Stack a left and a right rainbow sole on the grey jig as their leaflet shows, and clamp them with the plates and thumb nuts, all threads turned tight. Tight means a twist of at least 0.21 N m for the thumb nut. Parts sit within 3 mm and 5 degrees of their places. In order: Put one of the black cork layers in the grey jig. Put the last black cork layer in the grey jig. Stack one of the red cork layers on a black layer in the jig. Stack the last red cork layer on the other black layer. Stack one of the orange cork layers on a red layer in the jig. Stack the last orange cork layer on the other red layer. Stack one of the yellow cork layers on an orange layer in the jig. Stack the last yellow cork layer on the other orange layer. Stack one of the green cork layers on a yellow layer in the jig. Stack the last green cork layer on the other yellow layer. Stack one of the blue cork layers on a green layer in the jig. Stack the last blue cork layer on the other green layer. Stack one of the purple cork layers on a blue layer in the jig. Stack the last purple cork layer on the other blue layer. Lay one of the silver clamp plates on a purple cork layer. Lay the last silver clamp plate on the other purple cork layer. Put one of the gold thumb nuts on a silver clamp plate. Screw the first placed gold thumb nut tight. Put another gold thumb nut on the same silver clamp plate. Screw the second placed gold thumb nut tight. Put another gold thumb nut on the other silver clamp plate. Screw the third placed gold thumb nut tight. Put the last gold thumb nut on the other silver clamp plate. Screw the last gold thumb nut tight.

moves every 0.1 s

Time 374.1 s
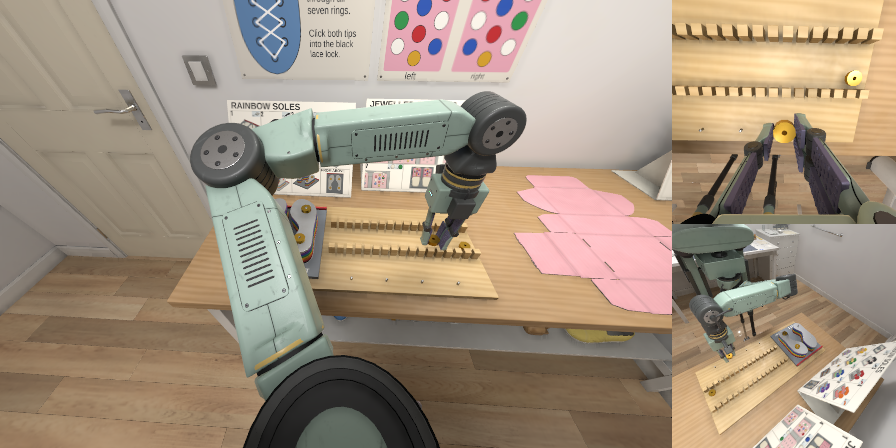C545 R552594332501600500600499503025e463544321 E503545

R442501506500462501500
R442501506499461501500
R444500505499462500500e458510468
R442500506500462500500e460515467
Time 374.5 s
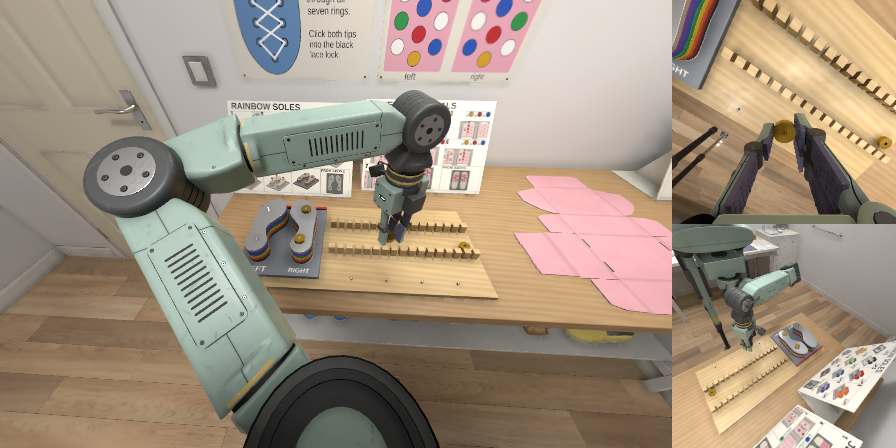C545 R528594335500600500583499556025e443544306 E503545

R442500506500461500500e463508461
R443500505499462501500e470499458
R444500506499462501500
R443500507500462501500
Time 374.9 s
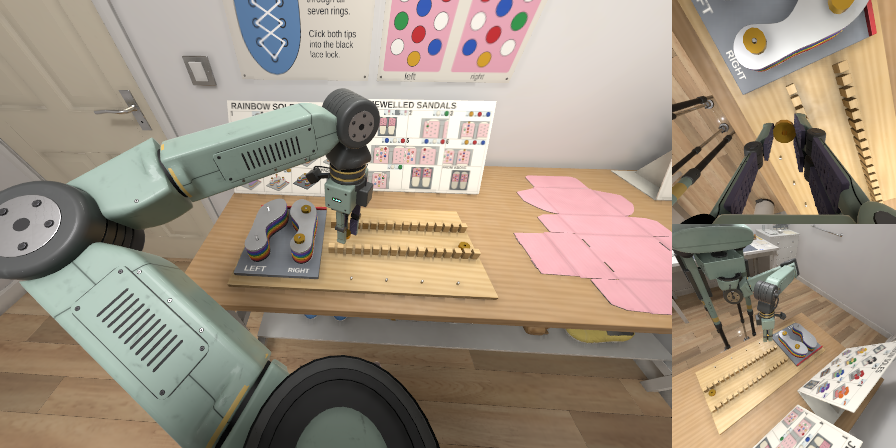C545 R503594337501600500539500592025e428546288 E503545

R443500506500462501500
R442500505500462501500
R444500506500463500500e489498464
R444500506500463500500e491499468
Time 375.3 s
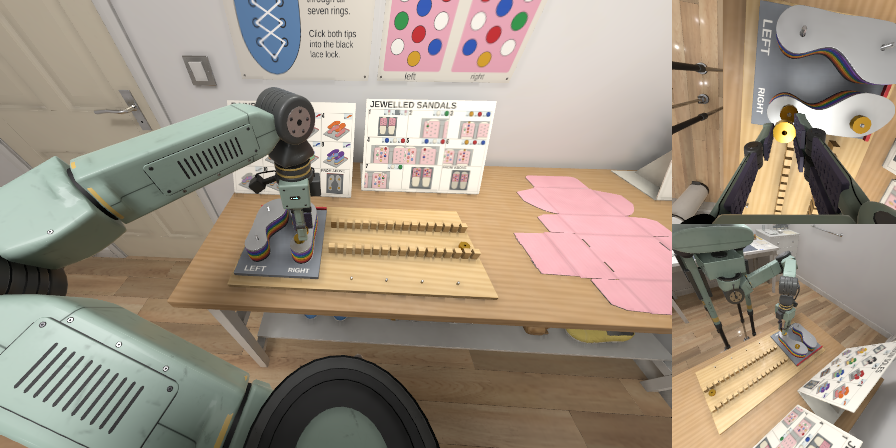C545 R479594340501600500484500599025e422544270 E503545

R445500506500463501500e494497472
R447500505500464501500
R452501505500468501500e496502483
R467506504500479501500e496506491
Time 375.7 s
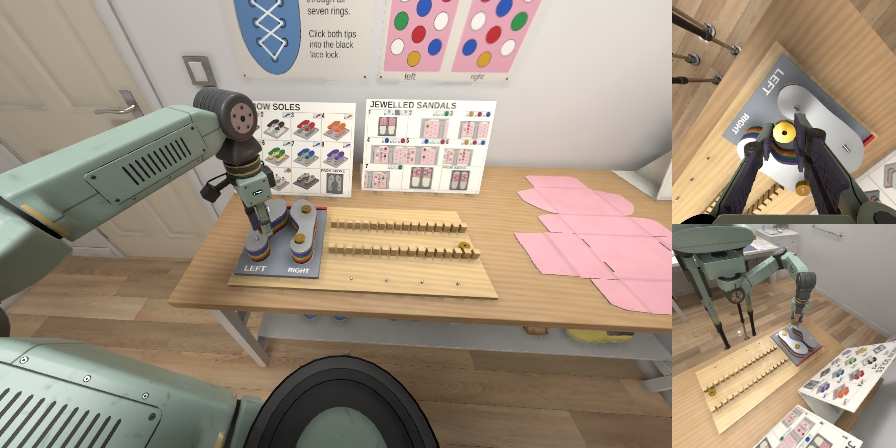C545 R456594342500600500437500577025e419544260 E503545

R483510502500489501500e497506496
R494508501500495501500
hold
R500500500
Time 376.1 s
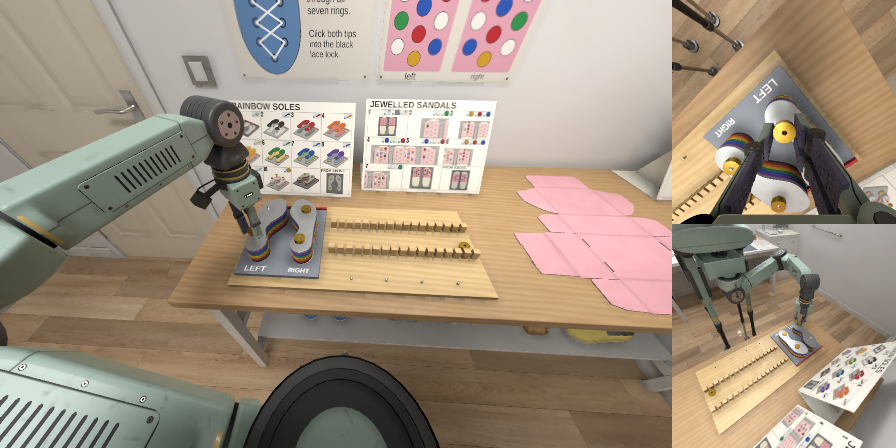C545 R452597343500600500428500570025e419546259 E503545

hold
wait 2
R501502500500498500500
R501504500500495500500
R501505500
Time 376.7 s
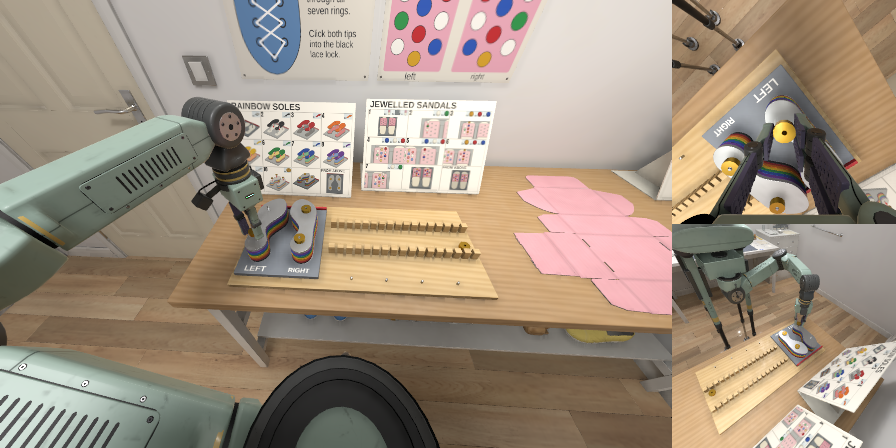C545 R452598343500600500426500568025e419546259 E503545

R500505500
R500504500
hold
hold
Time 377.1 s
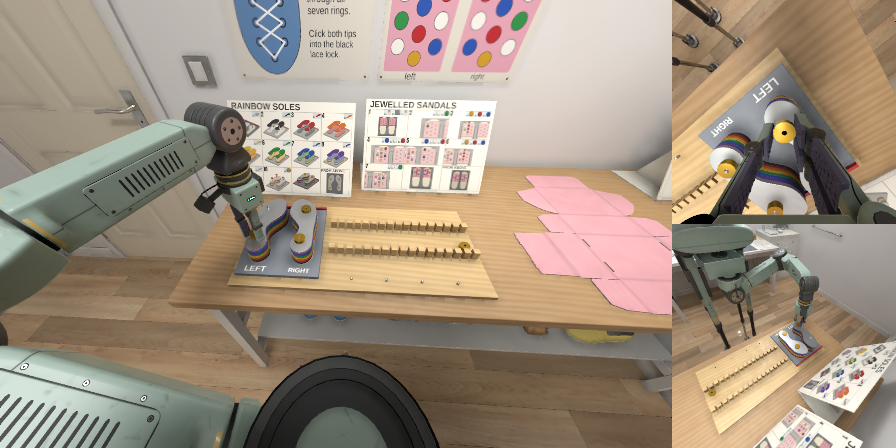C545 R452600343500600500426500567025e418546259 E503545

hold
R500504500
R500508500
R500507500
hold
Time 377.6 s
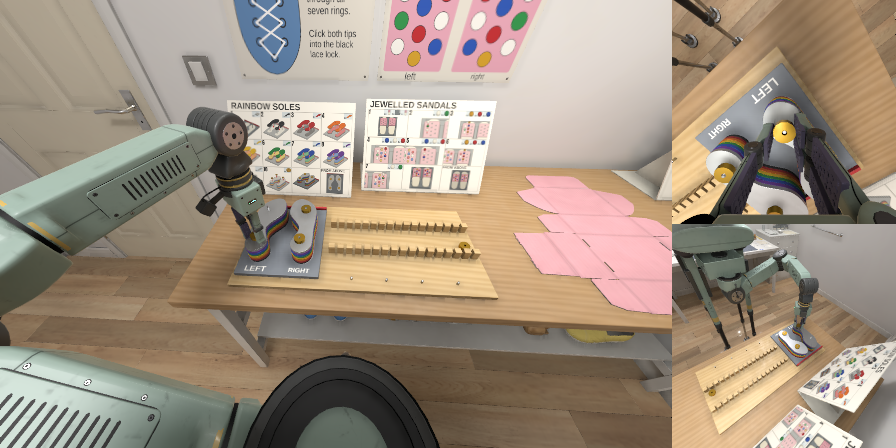C545 R452601343500600500426500567025e418547259 E503545

hold
R501502500500523499500
R501502500500546499500
R501502500500556500500
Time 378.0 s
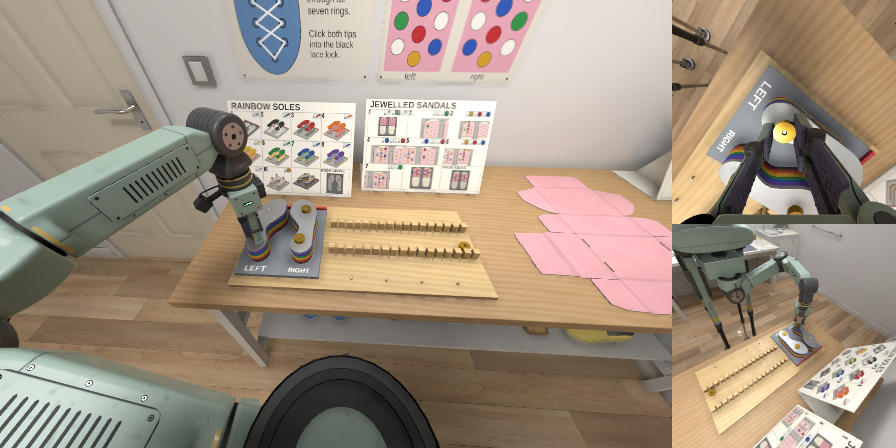C545 R452602343500600500451500587025e417550260 E503545

R501502500500556500500e494523506
R500501501500557500500
R500501501500557499500e498507501
R501501501500557499500
